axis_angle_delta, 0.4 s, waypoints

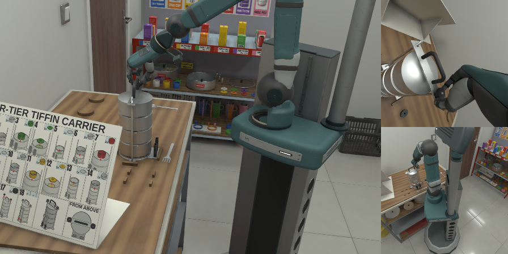R 238 -409 1148, -23 -26 -94, 76 -65 0, 13, tips 16 27 124, 15 66 126, 7 44 74. Base. Camera 1176 459 1620, -74 -51 -45, -59 80 6

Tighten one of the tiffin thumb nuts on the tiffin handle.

position: 0.0 0.0 0.0; rotation: 0.41 -0.48 -0.78 12.6; gripper: 0.0; thumb: 0.0 1.6 -0.5; index: 0.3 -1.9 -0.6; middle: 0.0 0.0 -0.4
base: 0.0 0.0 0.0
